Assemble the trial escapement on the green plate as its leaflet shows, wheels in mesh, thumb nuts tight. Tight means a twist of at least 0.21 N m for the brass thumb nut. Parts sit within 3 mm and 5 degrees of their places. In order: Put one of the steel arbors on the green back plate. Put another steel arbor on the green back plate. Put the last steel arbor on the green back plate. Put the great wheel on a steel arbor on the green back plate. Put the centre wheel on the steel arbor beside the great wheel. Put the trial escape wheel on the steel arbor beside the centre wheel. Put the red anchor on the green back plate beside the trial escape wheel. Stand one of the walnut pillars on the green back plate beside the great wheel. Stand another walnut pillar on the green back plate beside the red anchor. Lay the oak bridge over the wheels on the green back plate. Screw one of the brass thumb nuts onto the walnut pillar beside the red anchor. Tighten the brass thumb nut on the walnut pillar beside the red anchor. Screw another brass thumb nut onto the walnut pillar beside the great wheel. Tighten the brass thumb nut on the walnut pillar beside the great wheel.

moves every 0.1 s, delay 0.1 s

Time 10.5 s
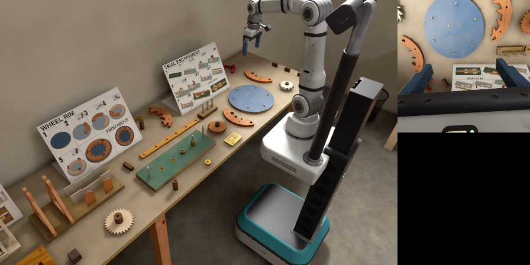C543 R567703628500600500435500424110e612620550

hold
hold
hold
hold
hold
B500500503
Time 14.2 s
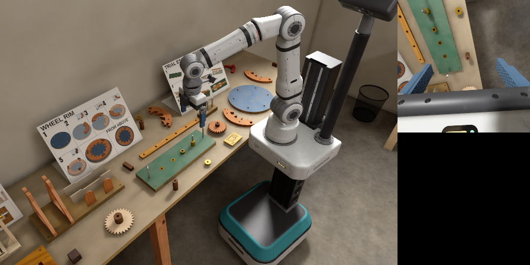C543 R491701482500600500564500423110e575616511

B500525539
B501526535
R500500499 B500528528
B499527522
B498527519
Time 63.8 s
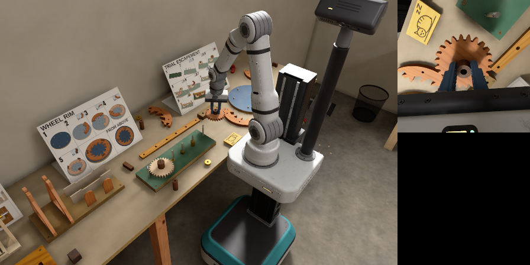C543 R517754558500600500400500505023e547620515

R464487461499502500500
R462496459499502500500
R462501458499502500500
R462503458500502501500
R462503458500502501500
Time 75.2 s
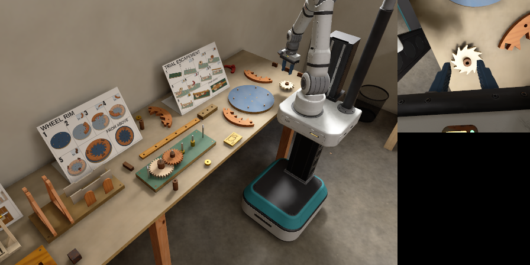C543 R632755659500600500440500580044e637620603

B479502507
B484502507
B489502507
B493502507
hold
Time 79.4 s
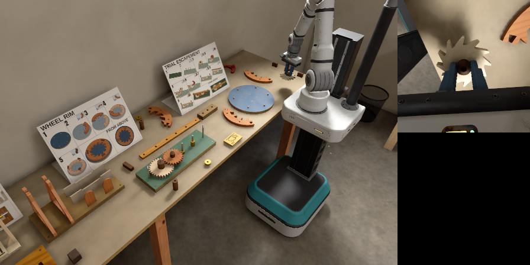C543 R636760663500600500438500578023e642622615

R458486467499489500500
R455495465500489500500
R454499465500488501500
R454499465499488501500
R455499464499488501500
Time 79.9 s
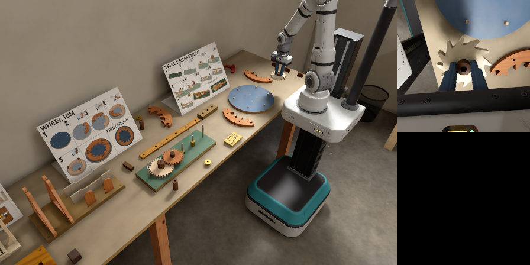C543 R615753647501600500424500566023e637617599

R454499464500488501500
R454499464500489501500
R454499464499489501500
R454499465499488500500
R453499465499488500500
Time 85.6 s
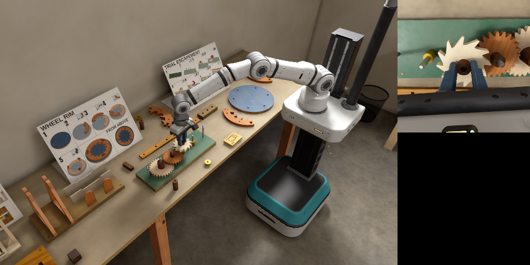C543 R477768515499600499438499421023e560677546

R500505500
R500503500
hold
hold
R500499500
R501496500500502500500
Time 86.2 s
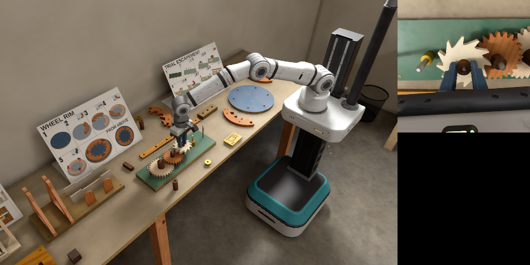C543 R477770515499600499438499421023e559678545

R501495500500514500500
R501496501499528500500
R500499501499536499500
R500500501499535499500
R500501500500522499500
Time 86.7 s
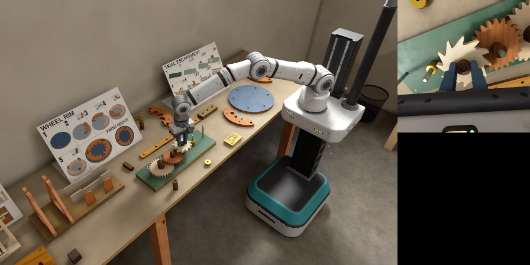C543 R477769515500600498413499451023e560677546

R501501500500509500500
R501503500
R500504500
R500504501
hold
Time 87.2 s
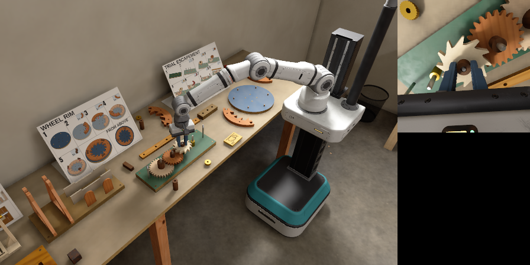C543 R477770515499600498407499464023e560678546

hold
hold
R500502500501500500500
R500504500501501499500
R500505500
R499505500501501499500
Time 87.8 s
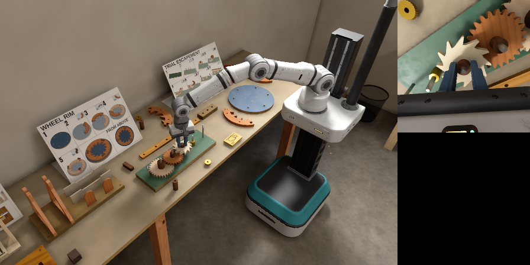C543 R477771515500600499407500464023e559679545

hold
hold
hold
R501501500500500500512
hold
hold
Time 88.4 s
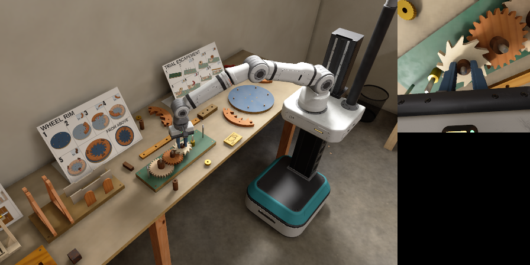C543 R477772515501600500406500465023e559681545

hold
hold
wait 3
R500493500
R500485500
R501472501
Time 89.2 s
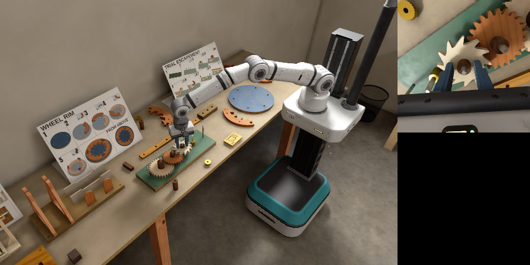C543 R477771515501600500406501465035e559680545

R502464504500501500500
R507466513500503500500
R512475524500504500500
R518487537500506500500
R523496545500508500500
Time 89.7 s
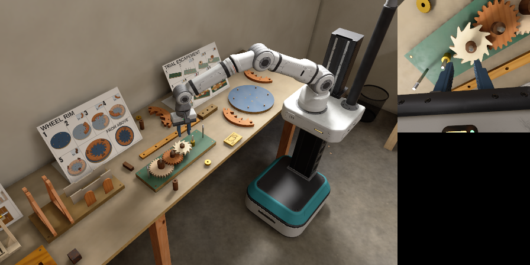C543 R480756522500600500405500469035e563669549

R526502550500509500500
R527503551500509500503
R526503551500508500500
R526503551500508500500
R526503551500509500500
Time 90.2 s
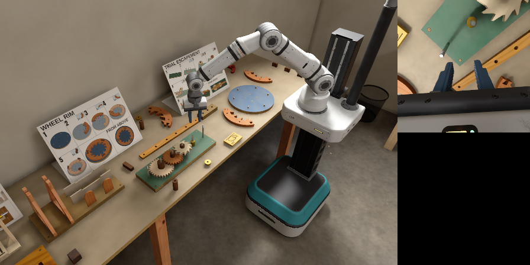C543 R492757545500600499402500482035e571651562

R526502551501509499500
R526502551501509499500
R525503551500508500500
R526503551500508500500
R526503551501509500500
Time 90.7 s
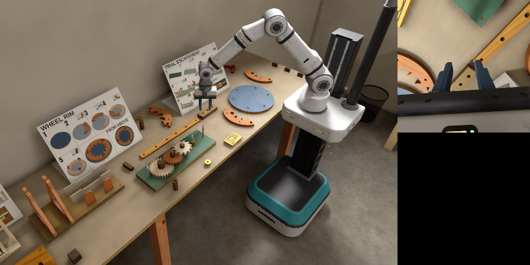C543 R507759574500600499400500499038e579641575

R526503551501509500500
R526503551500509500500
R526503551500509499500
R526502551501508499500
R526503551501508500500
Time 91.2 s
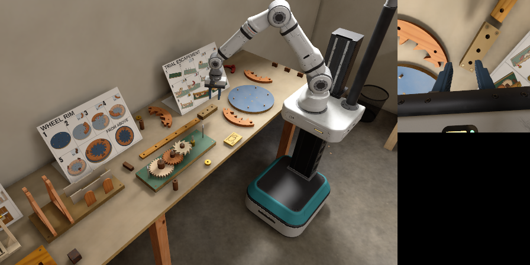C543 R521760600500600499401500516038e585636588

R526503551500509500500
R526503551500509500500
R525502551501509500503
R526503551501508500500
R526503551501508499500
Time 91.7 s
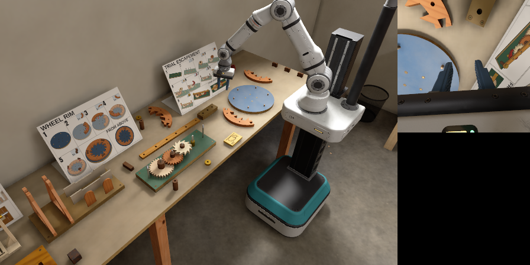C543 R534762627500600500405500531038e592634600

R526503551500509499500
R526503551500509500500
R526502551501509500500
R526502551501509500500
R524503551501508500500
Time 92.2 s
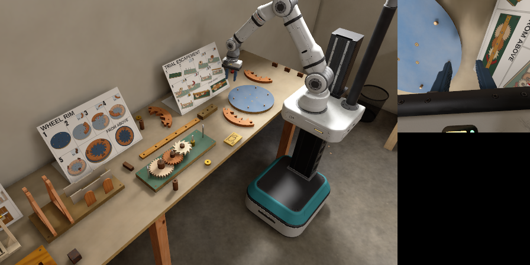C543 R546763651500600500410500544041e598636614

R522503553500508500500
R519503554500509499500
R516503555501509499503
R513503555501509500500
R510503556501509500500
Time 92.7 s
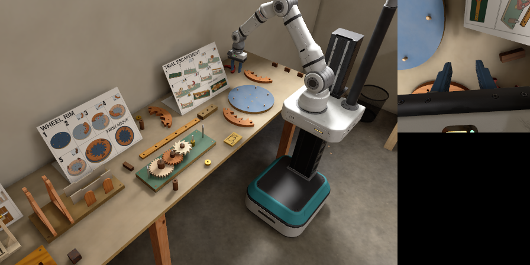C543 R558765681500600500419500558042e602641628

R507503556500509500500
R503503556500509500500
R500502556501509500500
R498503555501509500500
R496506549501510500500
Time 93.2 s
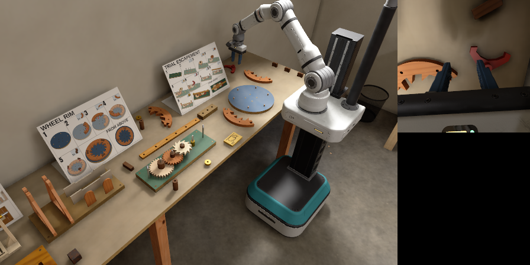C543 R560766710500600500429500571044e603654644

R495510541501512500500
R496516528501515500500
R497520516500516500500
R499518506500513500500
R499512502501509500500
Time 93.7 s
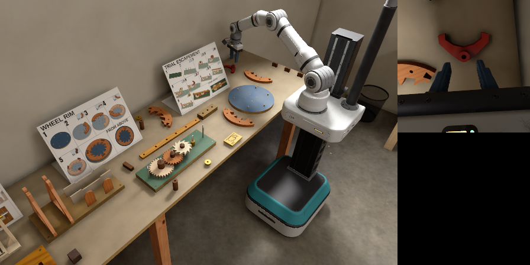C543 R558774726500600499449501586044e601672655

R500505500501505501500
hold
R500500500500500500500
hold
hold
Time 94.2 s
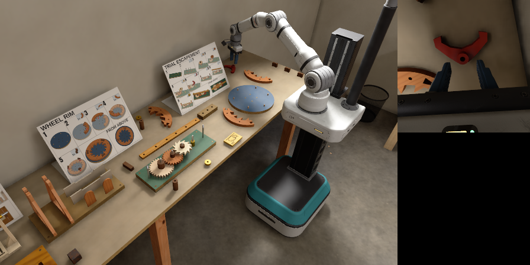C543 R558776727500600500454500589044e601673656

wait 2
R500505499500500500495
R500511499500500500491
R499517499
R499520499
R500517499
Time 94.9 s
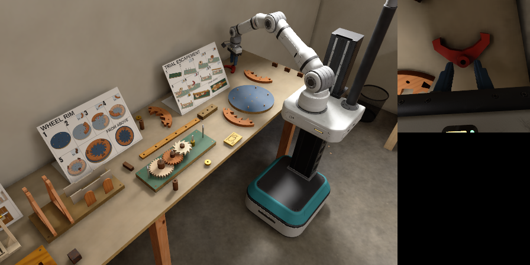C543 R558780726500600500454500589035e600676657

R500511500
R500504500
hold
hold
R500499500500500500465
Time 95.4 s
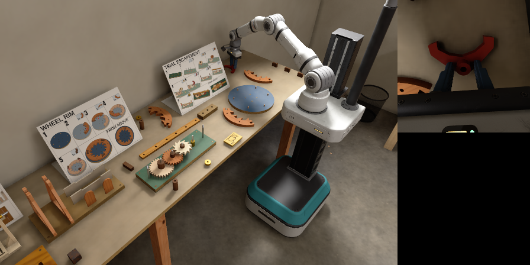C543 R558785726500600500454500589035e599678657

hold
R500500500
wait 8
R500501499
hold
hold
R500495500
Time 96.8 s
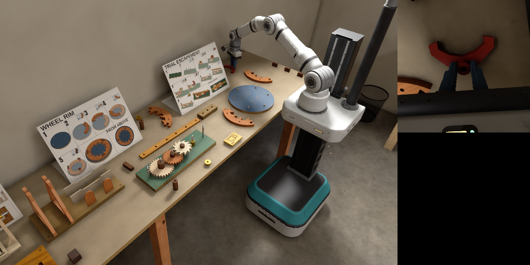C543 R558785726500600500454500589023e599678657

R500486500
R500471500
R500460497
R501458490499499500500
R502462480
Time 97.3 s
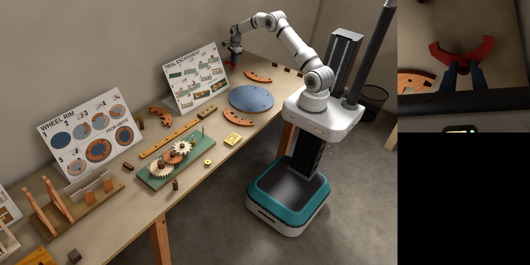C543 R558775726500600500454500589023e601672655

R504474466500498500500
R506484454500497500500
R506491446500497500500
R504494444499497500500
R502495443499497500500
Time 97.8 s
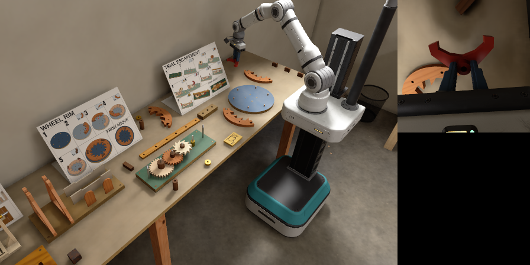C543 R560763710500600500451500587023e604652643

R500495443500497499500
R498495443500497499500
R496495443499497500500
R494495444499497500500
R492495444500497500500
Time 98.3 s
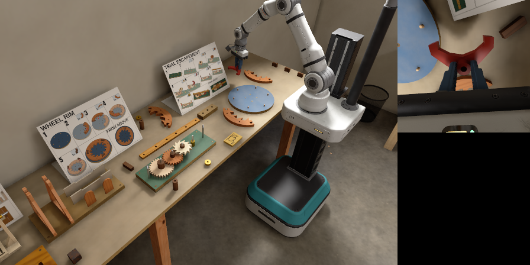C543 R560760678500600500446500584023e605638626

R490495444500497500500
R489495444499497500500
R487495445499497500500
R486495445499496500500
R486495445500496500500
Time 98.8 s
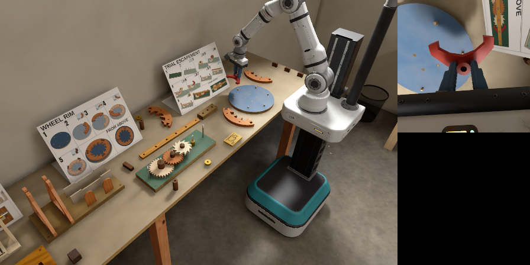C543 R555758649500600500441500581023e605630610

R486495445500497500500
R486495445499497500500
R487495445499497500500
R487495445499497500500
R487494445499497500500
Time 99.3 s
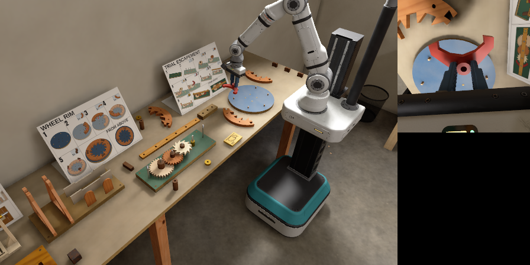C543 R548755620500600501436500577023e604626596

R487495448499497500500
R488495453500497501500
R490496461
R492497469499498500500
R494498480
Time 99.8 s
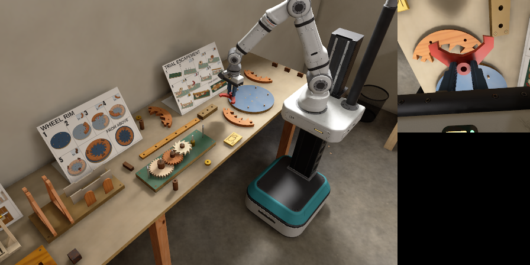C543 R542753595500600501433499574023e604624584

R496499488
hold
R500500498
hold
hold
B502500500
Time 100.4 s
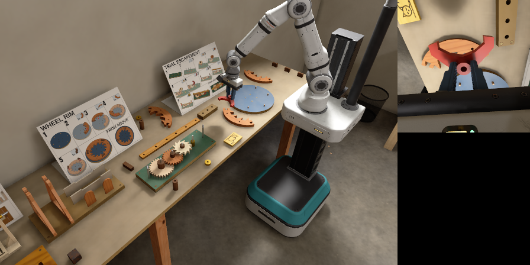C543 R540752588500600500432500573023e603625582

B507500501
B514500501
B521500502
B529500503
B535500505
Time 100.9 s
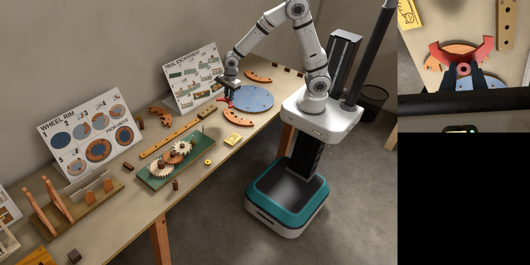C543 R537752585500600500432500573023e599625578

B541500506
B546501508
B550501510
B552501509
B554501508
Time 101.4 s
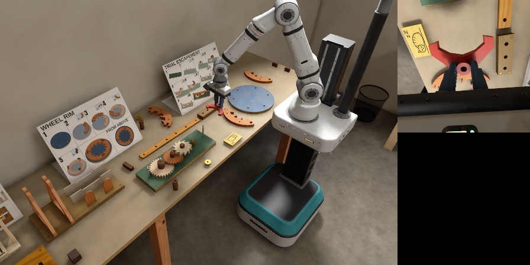C543 R523752570500600500431500573023e584625562

B554501508
B553501507
B551502507
B548502506
B544502504
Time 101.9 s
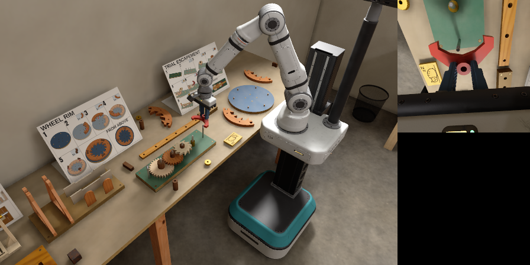C543 R502752545500600500430500571023e566625541

B538502501
B532502500
B525502498
B517503497
B509503496
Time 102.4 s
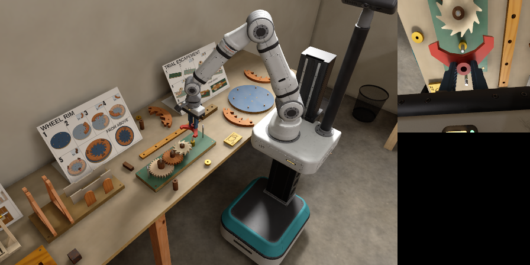C543 R490752529500600500428500570023e553625526

hold
hold
hold
hold
R501505500 B500500500
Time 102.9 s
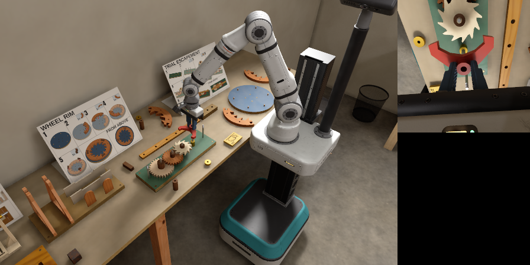C543 R489752528500600500428500570023e552625524

R502511501
R502517501
R502519501500501500500
R502517501
R501512501
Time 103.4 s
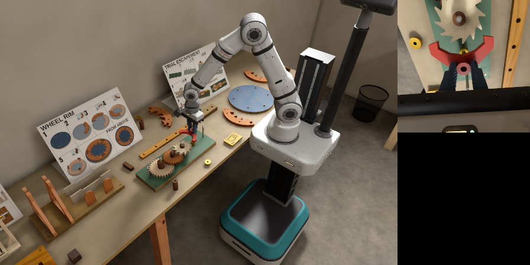C543 R489758528500600500429500570023e548627525

R500509501
R500509500
R500513500
R500517500
R500517500
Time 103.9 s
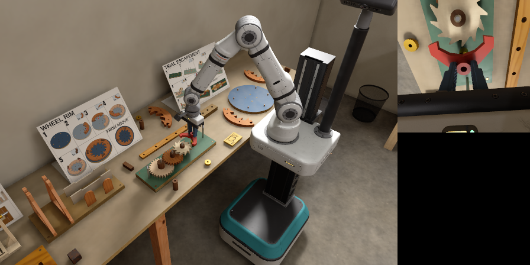C543 R490765528500600500429500570023e543629525

R500514500
R500511500
R500508500
R500504500
hold
